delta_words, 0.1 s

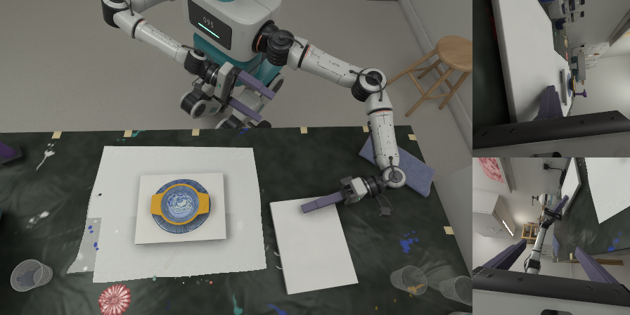R 136 678 492, 85 14 -52, -12 99 8, 128. L 268 769 196, -90 33 -27, -32 -94 -9, 0. Camera 809, 7 90 42, 100 -7 0

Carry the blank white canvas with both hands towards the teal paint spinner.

R down 1 near 1 tipaway 0 L right 0 tipright 1
